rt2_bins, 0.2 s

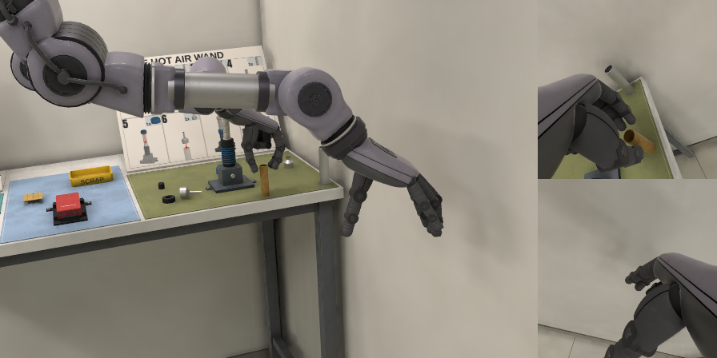R 601 -164 113, 0 0 -100, 100 0 0, 96, tips 15 -12 123, 26 105 124, 5 106 125, -16 106 122, -40 102 103. L 442 336 71, 0 0 -100, -90 -43 0, 29, tips 15 -25 125, 22 -69 126, 5 -69 125, -11 -40 66, -27 -38 59. Base. Camera 412 -1050 477, 3 95 -30, 100 -5 -7

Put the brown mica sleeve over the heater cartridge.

0 128 128 128 128 128 128 0 128 128 128 128 128 128 128 128 128 128 128 128 128 128 128 128 128 126 128 128 128 178 128 128 128 128 128 128 128 128 128 128 128 128 128 128 128 128 128 128
